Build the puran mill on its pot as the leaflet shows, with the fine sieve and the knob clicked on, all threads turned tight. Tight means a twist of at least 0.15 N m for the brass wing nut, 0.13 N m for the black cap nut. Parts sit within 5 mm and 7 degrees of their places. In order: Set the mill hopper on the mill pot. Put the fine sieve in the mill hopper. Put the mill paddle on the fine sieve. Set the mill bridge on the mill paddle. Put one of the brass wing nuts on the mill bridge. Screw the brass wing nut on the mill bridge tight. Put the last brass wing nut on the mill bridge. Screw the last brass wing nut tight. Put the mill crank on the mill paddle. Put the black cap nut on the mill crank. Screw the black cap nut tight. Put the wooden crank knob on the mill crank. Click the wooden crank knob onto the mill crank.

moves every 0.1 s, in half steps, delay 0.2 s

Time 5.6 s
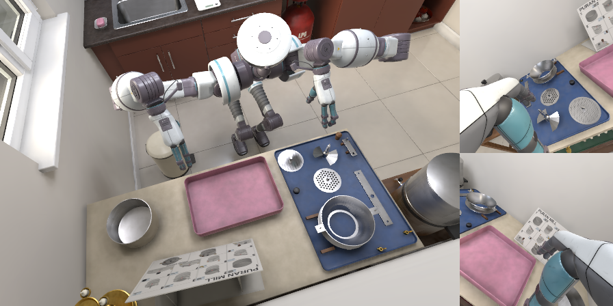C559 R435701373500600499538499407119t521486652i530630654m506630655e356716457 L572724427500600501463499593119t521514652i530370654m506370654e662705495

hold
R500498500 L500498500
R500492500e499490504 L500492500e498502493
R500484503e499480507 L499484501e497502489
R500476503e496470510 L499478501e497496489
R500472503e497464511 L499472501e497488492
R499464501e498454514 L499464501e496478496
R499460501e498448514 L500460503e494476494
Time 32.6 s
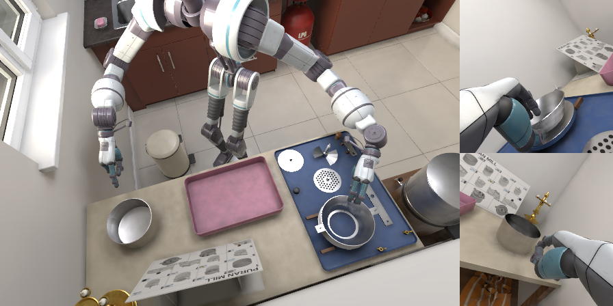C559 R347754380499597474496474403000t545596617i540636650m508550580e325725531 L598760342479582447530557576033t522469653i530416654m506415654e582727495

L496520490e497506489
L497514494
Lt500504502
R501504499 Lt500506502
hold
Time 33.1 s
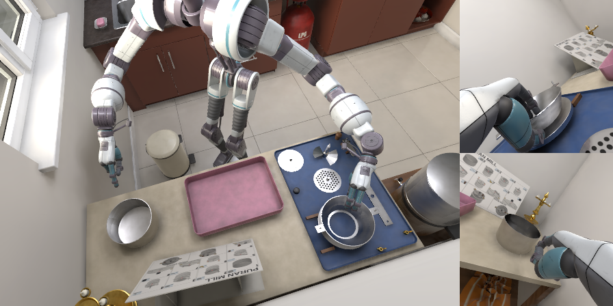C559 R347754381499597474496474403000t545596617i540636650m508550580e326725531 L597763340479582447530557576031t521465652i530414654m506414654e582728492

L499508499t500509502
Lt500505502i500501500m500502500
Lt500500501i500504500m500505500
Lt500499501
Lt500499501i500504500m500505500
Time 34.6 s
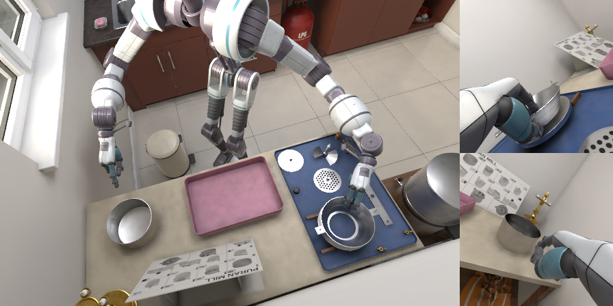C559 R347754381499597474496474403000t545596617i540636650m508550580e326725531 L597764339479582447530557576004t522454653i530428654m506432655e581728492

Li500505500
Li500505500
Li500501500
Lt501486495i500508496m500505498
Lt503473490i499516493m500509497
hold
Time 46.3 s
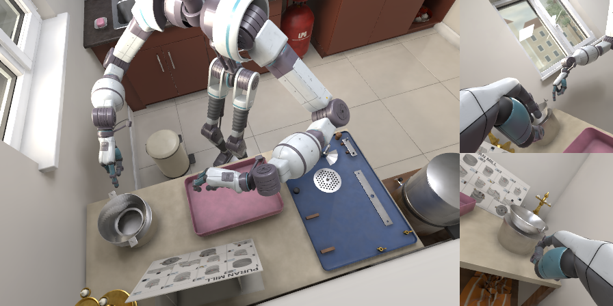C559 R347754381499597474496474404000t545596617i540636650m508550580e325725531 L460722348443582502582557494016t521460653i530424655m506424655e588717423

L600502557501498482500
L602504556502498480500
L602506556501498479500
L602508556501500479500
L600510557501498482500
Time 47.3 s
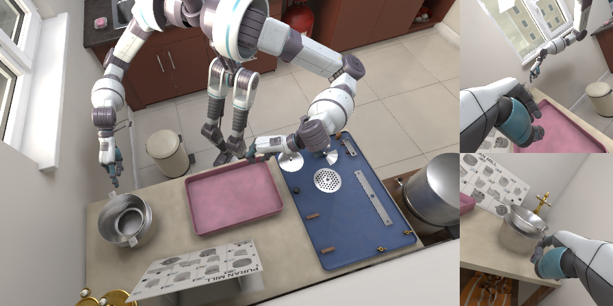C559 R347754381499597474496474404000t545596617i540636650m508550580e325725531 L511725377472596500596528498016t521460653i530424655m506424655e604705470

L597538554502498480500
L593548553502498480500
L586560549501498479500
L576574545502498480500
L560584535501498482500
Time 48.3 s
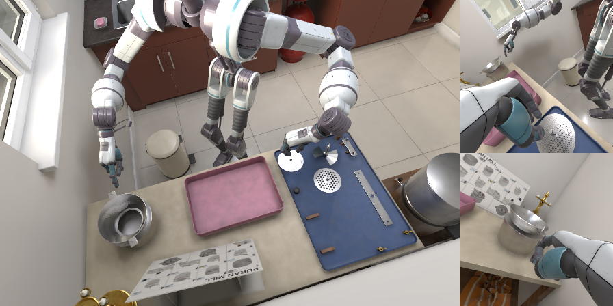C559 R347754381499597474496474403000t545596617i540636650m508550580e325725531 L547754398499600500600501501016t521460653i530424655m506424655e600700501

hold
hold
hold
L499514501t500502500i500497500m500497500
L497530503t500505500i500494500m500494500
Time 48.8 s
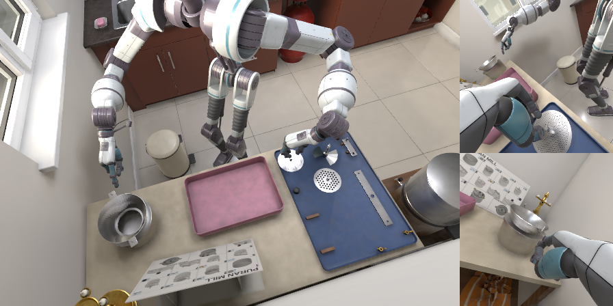C559 R347754381499597474496474403000t545596617i540636650m508550580e325725531 L547757398500600500600500501016t521460653i530424655m506424655e600700501

L496548504
L496556504i500497500
L497552503
L499538501
L500526500
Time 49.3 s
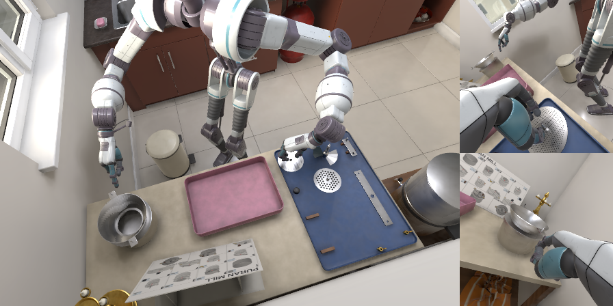C559 R347754381499597474496474403000t545596617i540636650m508550580e325725531 L546768399500600500600500501027t521465653i530418655m506418655e597704502

L500516500
L500508500
hold
hold
hold
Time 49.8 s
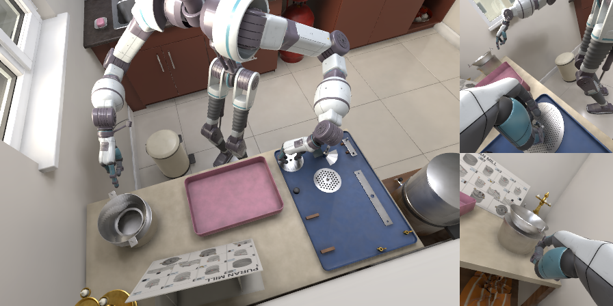C559 R347754381499597474496474403000t545596617i540636650m508550580e325725531 L546772399500600500600500501027t521465653i530418655m506418655e597705502

Lt500497500i500504500m500504500
Lt500495500i500505500m500506500
Li500506500
Lt500496500i500506500m500506500
Lt500497500i500506500m500506500
Lt500497501i500506500m500506500
Lt500497501i500506500m500506500
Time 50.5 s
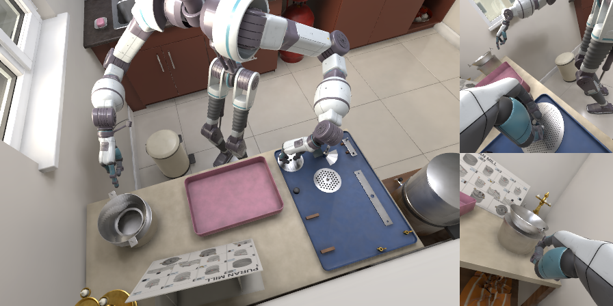C559 R347754381499597474496474403000t545596617i540636650m508550580e325725531 L546772399500600500600500501011t521459653i530428655m506428655e597705502

Lt500496500i500506500m500506500
Lt500494500i500506500m500505500
Lt500496499i500503499m500501499
Lt501493498i500504498m500501499
Lt501491497i500505497m500501498
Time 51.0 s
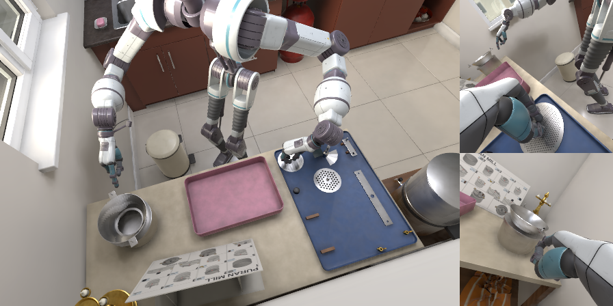C559 R347754381499597474496474403000t545596617i540636650m508550580e325725531 L546771399500600500600500501002t521456654i530433656m506434655e597705502

L500498500
L499492501t501491497i499506498m501503499
L497484500t501491497
L499478499
L500468500
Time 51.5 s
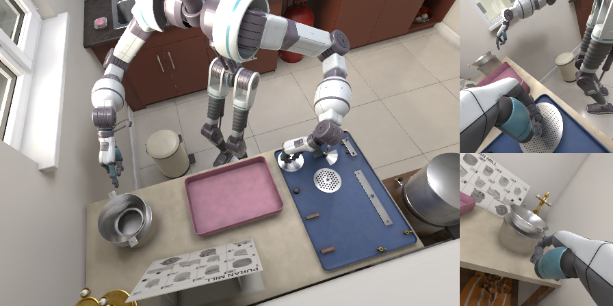C559 R347754381499597474496474403000t545596617i540636650m508550580e325725531 L546770399500600500600500501000t521454653i530434655m506433655e597704502

L500460500
L500456500
L500458500
L500470500t501490497i500507497m500504498
L501486499t501489497
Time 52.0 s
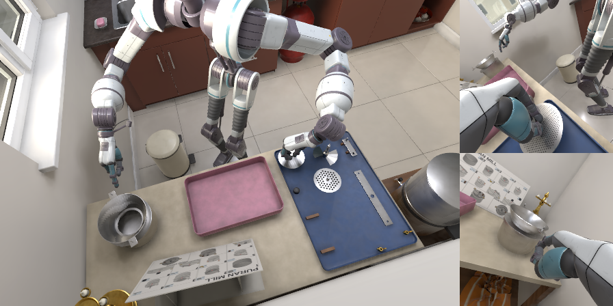C559 R347754381499597474496474403000t545596617i540636650m508550580e325725531 L546761399500600500600500501000t521454653i530434655m506433655e599701502

Lt502488496i500508497
Lm500504498
hold
hold
Le482526505
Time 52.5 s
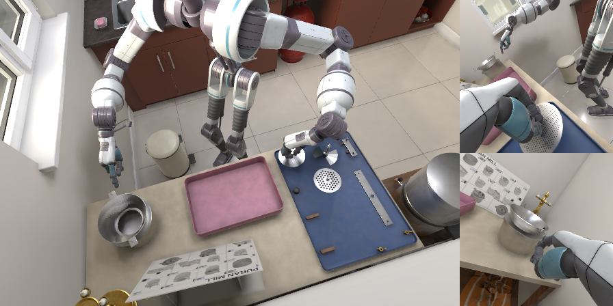C559 R347754381499597474496474403000t545596617i540636650m508550580e325725531 L546759399500600500600500501000t521453653i530435654m505434654e599700502

Le461556507
Le446574507
Le445574503
L499498499e443572499
Le442570494
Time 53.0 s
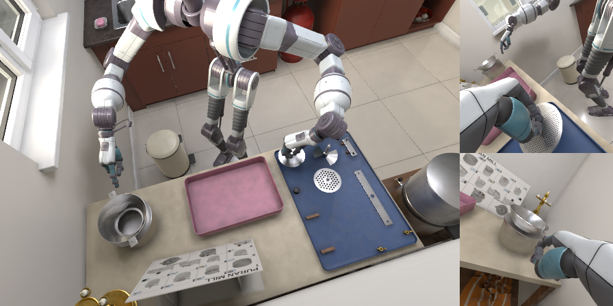C559 R347754381499597474496474403000t545596617i540636650m508550580e326725531 L547759399500600500600500501000t522452653i530436654m505434654e590713503

Le440568493
Le439566489
Le437564485
L497498500e437560482
Le437558479
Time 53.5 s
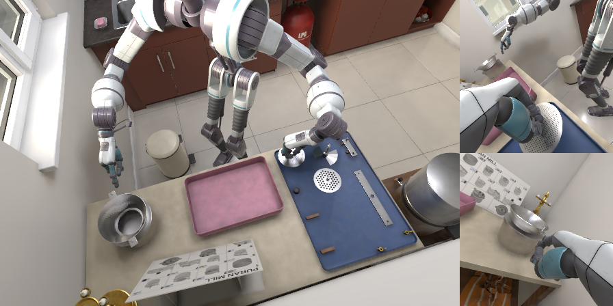C559 R347754381499597474496474403000t545596617i540636650m508550580e325725531 L547759399500600500600500501000t522452653i530436654m505434654e574730502

L499500499e456540483
Le481516491
hold
hold
hold
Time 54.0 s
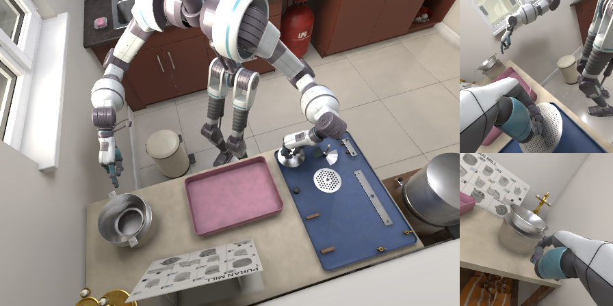C559 R347754380499597474496474404000t545596617i540636650m508550580e325725531 L546759399500600500600500501000t522452653i530436654m505434654e565738499

hold
L499482499e526482502
L497464497e557458501
L491434489e593428492
L480414478501498501500e597428471
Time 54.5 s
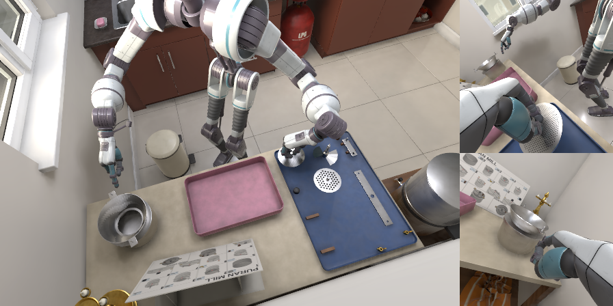C559 R347754380499597474496474403000t545596617i540636650m508550580e325725531 L546756398500600500600500501000t522452653i530436654m505434654e571735499

L461406463e571458438
L444412449500496503500e540490414
L431422437e526504395
L422434434499496501500
L416446431499496501500
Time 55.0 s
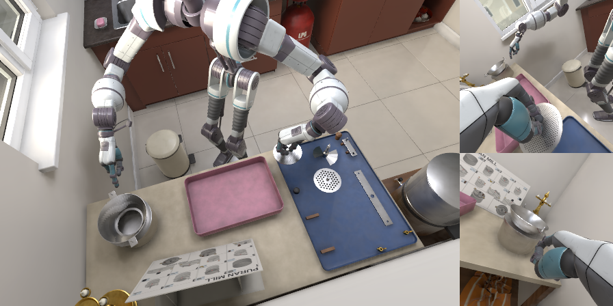C559 R347754381499597474496474403000t545596617i540636650m508550580e326725531 L533733387500600500600500503000t522452653i530436654m505434654e587725482

L412454433
L408462431499496501500
L404468433
L402472434499496504500
L401474436
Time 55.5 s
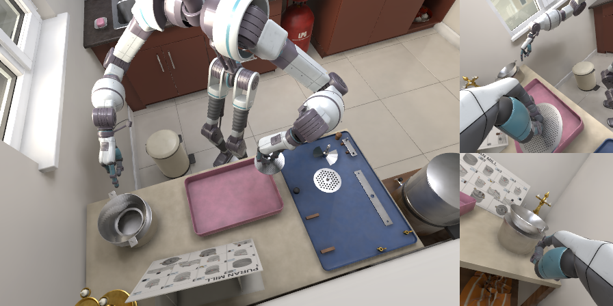C559 R347754381498597474496474403000t545596617i540636650m508550580e326725531 L513724371500600500600500506000t522452653i530436654m505434654e591723450

L398478439497496503500e480486384
L397480440
L393484442497496503500
L391484443
L390488447499496504500
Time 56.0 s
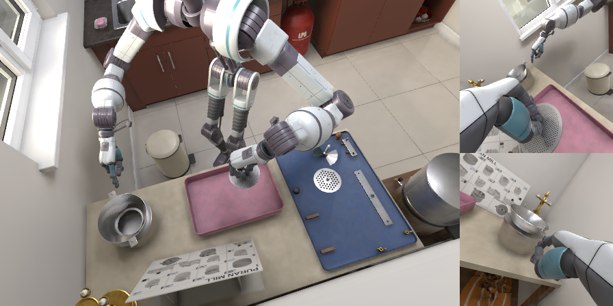C559 R347754381498597474496474403000t545596617i540636650m508550580e326725531 L487718356500600500600500509000t522452653i530436654m505434654e587717420

L390490450e447484402
L390492453497496503500e434496410
L390492456e423506416
L387494459497498503500e410514423
L384494459499498504500e399522429
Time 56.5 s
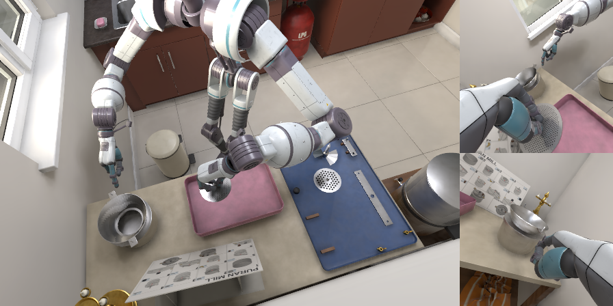C559 R347754381498597474496474403000t545596617i540636650m508550580e326725531 L458716342499600500599501512000t522452653i530436654m505434654e574711393

L382496462499496504500e391526438
L380500463
L379498467497498503500
L378500472497498503500
L378504475497496503500
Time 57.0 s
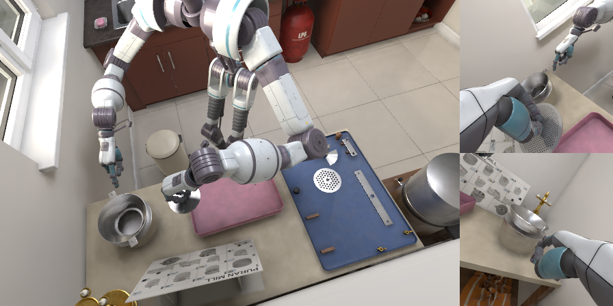C559 R347754380498597474496474403000t545596617i540636650m508550580e326725531 L432715333498600500599502515000t522452653i530436654m505434654e547716377

L378506477
L378508480497498503500
L376512482497498503500
L378518486497496503500
L378524489
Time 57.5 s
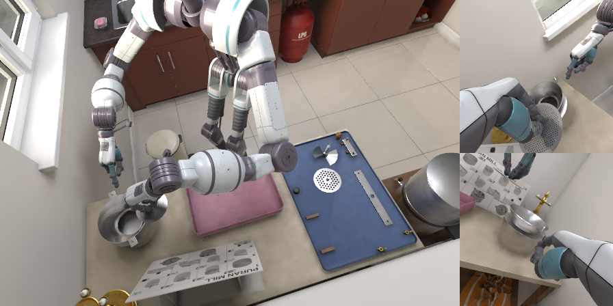C559 R347754381498597474496474403000t545596617i540636650m508550580e326725531 L402717327497600499598503517000t522452653i530436654m505434654e519718369

L382536493
L388548496499498501500
L415564499
L443576501496498502500
L473580502
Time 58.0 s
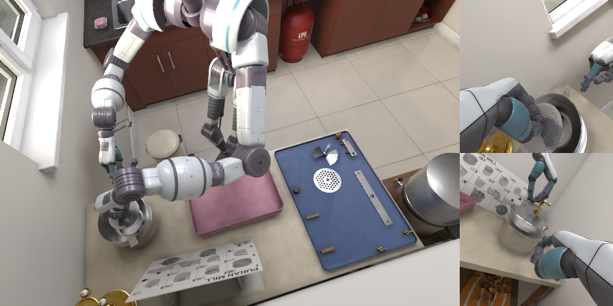C559 R347754381499597474496474403000t545596617i540636650m508550580e326725531 L375727324497600500598503520000t522452653i530436654m505434654e496720368

L489576503
L499562501
L499546501
L499524501
hold
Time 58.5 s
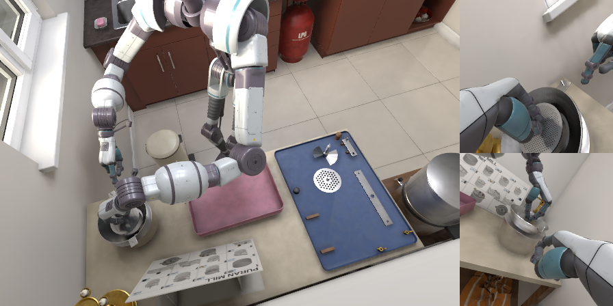C559 R347754381499597474496474403000t545596617i540636650m508550580e325725531 L372744324497600498598504520000t522452653i530436654m505434654e496725373

hold
hold
hold
L500504500501500501500
L500508500
L501512501500500503500
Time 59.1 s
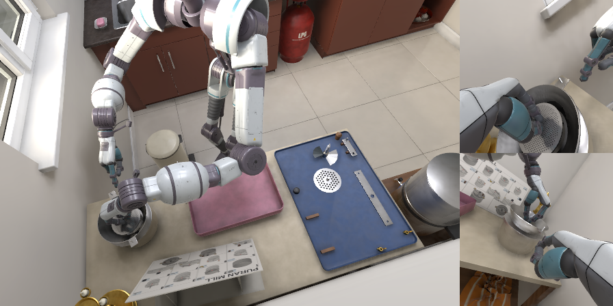C559 R347754381499597474496474403000t545596617i540636650m508550580e325725531 L371745324496600498598504520000t522452653i530436654m505434654e496726374

L500514503499500504500
L501518501
L500520500500500503500
L500520500
L500522500
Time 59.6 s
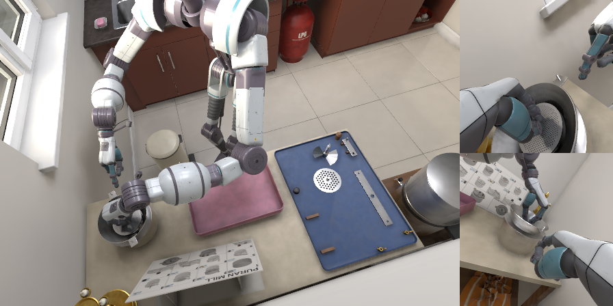C559 R347754381499597474496474403000t545596617i540636650m508550580e325725531 L372749324494600498598506520000t522452653i530436654m505434654e497728376

L500518500
L500516500
L499510501
L500508500
hold
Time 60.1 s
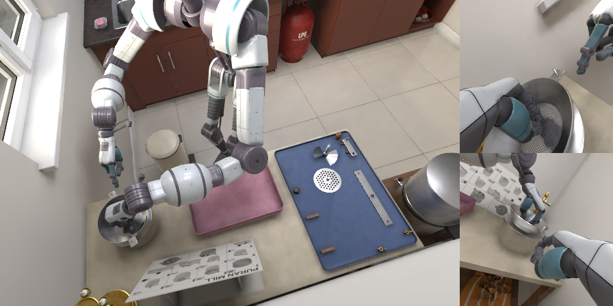C559 R347754381499597474496474403000t545596617i540636650m508550580e325725531 L371754324493600498598507520000t522452653i530436654m505434654e498729377

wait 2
L500504500t501492497i499504498m501502498
Lt500501500i499496500m500495500
Lt500511501i500485502m500487501
Lt500514501i500485501m500486501
Lt500516501i500485500m501488500
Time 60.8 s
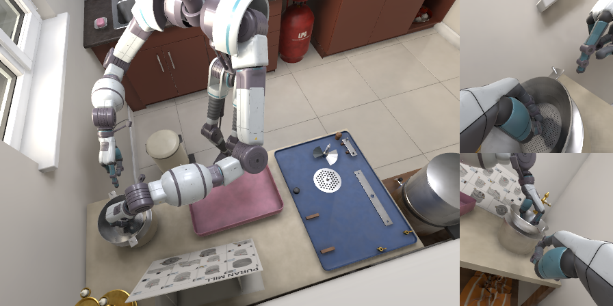C559 R347754381499597474496474403000t545596617i540636650m508550580e326725531 L372754324493600498598507520000t521452652i530433654m505430654e498729377

Lt500514501i500494499m500495499
L501504501t500512501
Lt500510501
L501496501
L501484499
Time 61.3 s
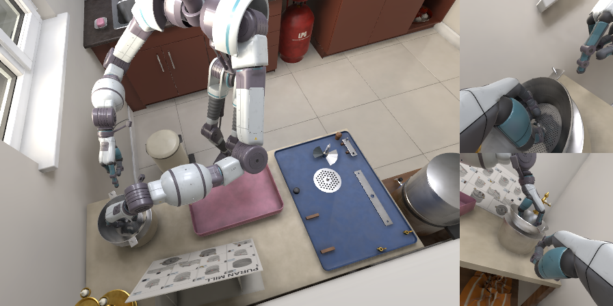C559 R347754381499597474496474403000t545596617i540636650m508550580e326725531 L371754325493600498598507520029t522467652i530417654m506417654e498729377

L501464499t500502501
L500446500t500496500
L500436500t500494500
L501434499t500495500
L518432492
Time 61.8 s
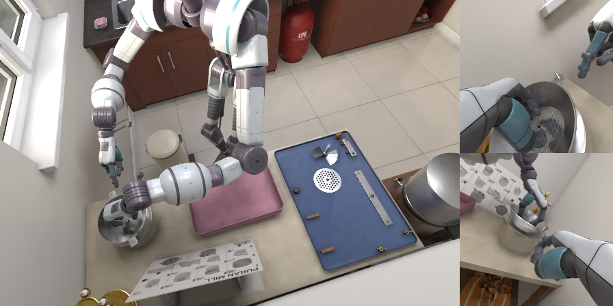C559 R347754380499597474496474403000t545596617i540636650m508550580e325725531 L372746325493600498598507520033t522471653i530417654m505417654e497727375

L546430486501496499500e524484484
L577434477503492500500
L598450478503490500500
L611464476501488499500
L614472479501488499500
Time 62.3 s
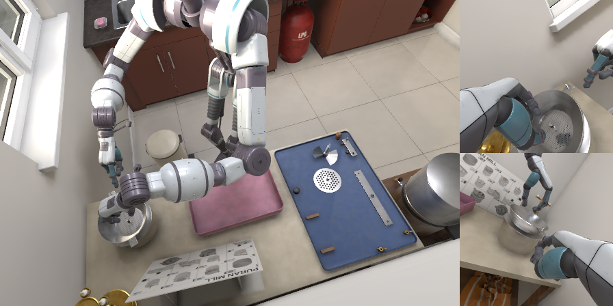C559 R347754381499597474496474403000t545596617i540636650m508550580e325725531 L385728321493600498597507525029t522467653i530417654m505417654e506723371

L616478483501488499500
L616480486501488499500
L619484489501488499500
L620488493501488499500
L620490496501488499500
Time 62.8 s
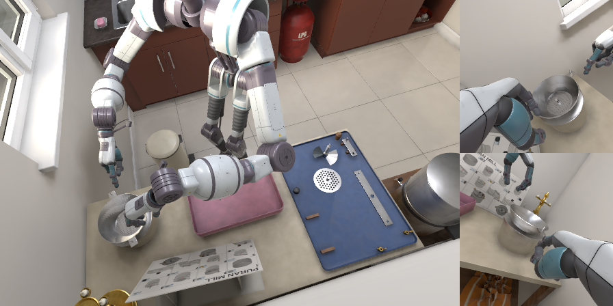C559 R347754381499597474496474404000t545596617i540636650m508550580e325725531 L414722317494600497594507535029t522467653i530417654m505417654e530720374

L620490499501488499500
L619492503503488497500e600480537
L619496506503488497500e599480544
L618496510501488499500e600476551
L619496514501488499500e600472557
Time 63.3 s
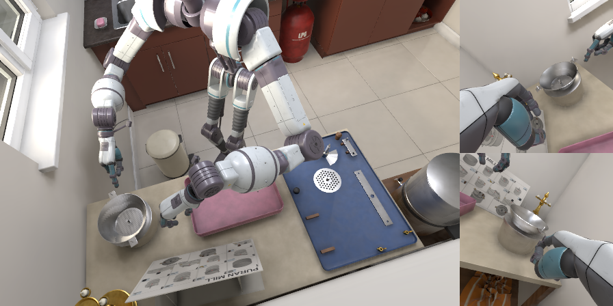C559 R347754381499597474496474404000t545596617i540636650m508550580e325725531 L442720318495600497590506544029t522467653i530417654m505417654e557716383

L619496520501488499500e595474563
L619498523503488497500e587482572
L618500524501488496500e575490577
L617500528503488497500e563502585
L615502533503488497500e552514591
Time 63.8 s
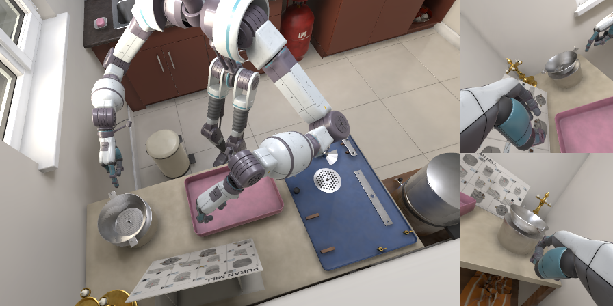C559 R347754381499597474496474404000t545596617i540636650m508550580e325725531 L474718323496600497584505554029t522467653i530417654m505417654e580711401

L614502537503488497500e539524595
L613502541501488499500
L611504545503486497500
L611506548503486497500
L609506551503488497500
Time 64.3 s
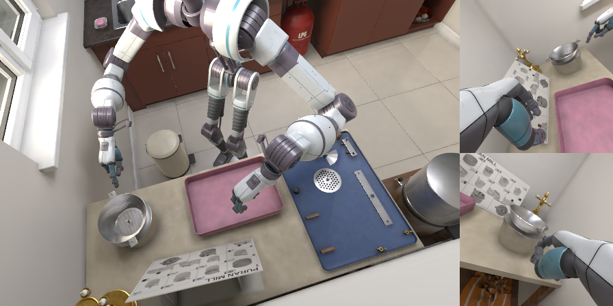C559 R347754381499597474496474404000t545596617i540636650m508550580e326725531 L500718332496600497579505561029t522467653i530417654m505417654e590717426

L607508555503488497500
L605508558503488497500e501526600
L603508563503488497500
L601510566503488497500
L601510568503488497500
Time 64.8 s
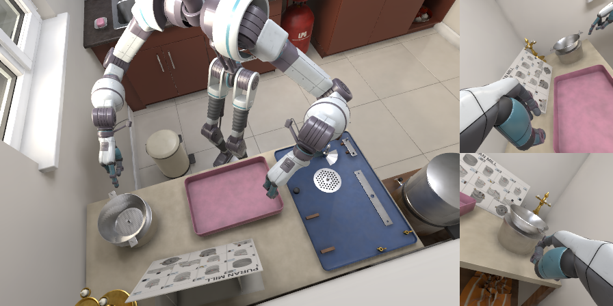C559 R347754381499597474496474403000t545596617i540636650m508550580e326725531 L529719347498600498571503570029t522467653i530417654m505417654e591723452

L598512571503486497500
L595514574503486500500
L591516578503488500500e476510604
L591518581504488498500e471508600
L587520583503488497500
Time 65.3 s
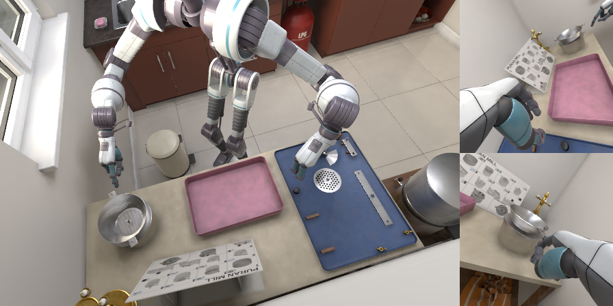C559 R347754381499597474496474404000t545596617i540636650m508550580e325725531 L554721366498600498563503577029t522467653i530417654m505417654e587726479

L585522584501488499500
L581526586503488500500
L578530589503488500500e457498594
L573538589504488498500e451500589
L564548583503488497500e445502583
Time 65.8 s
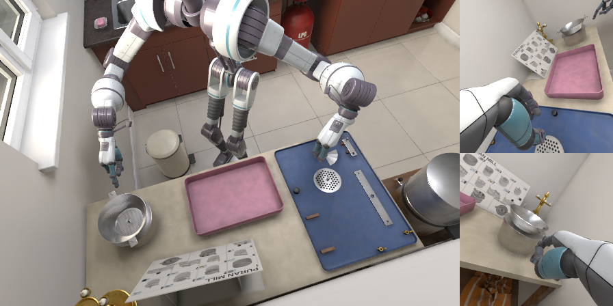C559 R347754381499597474496474404000t545596617i540636650m508550580e326725531 L573726385499600499556501583029t522467653i530417654m505417654e578726504

L553558569501490499500e446502571
L535558550e453506549
L518548528503498500500e468508525
L506530508
L500514500
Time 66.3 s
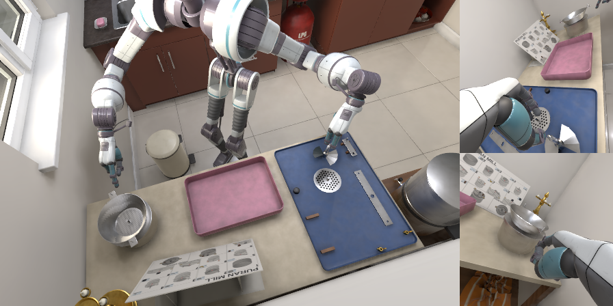C559 R347754381499597474496474404000t545596617i540636650m508550580e325725531 L586738402499600499549501587029t522467653i530417654m505417654e565727520

hold
L500500500
hold
L500502500
L501516501
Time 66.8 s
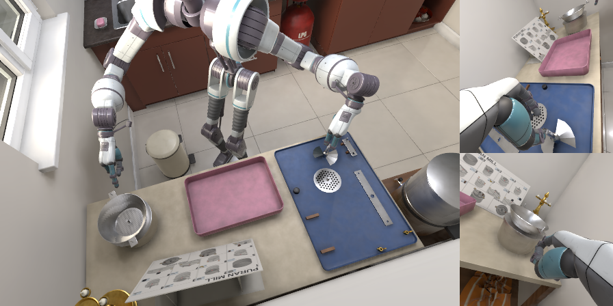C559 R347754381499597474496474403000t545596617i540636650m508550580e325725531 L586741403500600500549500587029t522467653i530417654m505417654e565728520

L501532501
L503550503
L502560504
L500556503499500499500
L501542501
